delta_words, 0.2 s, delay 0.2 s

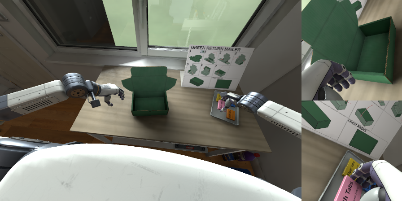R 461 562 330, -1 100 0, 43 0 90, 70, tips 16 5 125, 21 90 125, 4 91 125, -12 90 121, -27 88 109. L -192 483 311, 0 100 0, -74 0 -67, 52, tips 15 -13 124, 21 -80 125, 4 -80 126, -12 -81 121, -27 -83 109. Base. Head 10 57. Camera 1377, 0 84 55, 100 0 0

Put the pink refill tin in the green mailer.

R left 97 up 23 away 9 ccw 6 close 15t500517499i500490500m500496500r501496500l500500500 L right 0 open 1t500500500i500500500m500500500r500500500l500500500 E501499
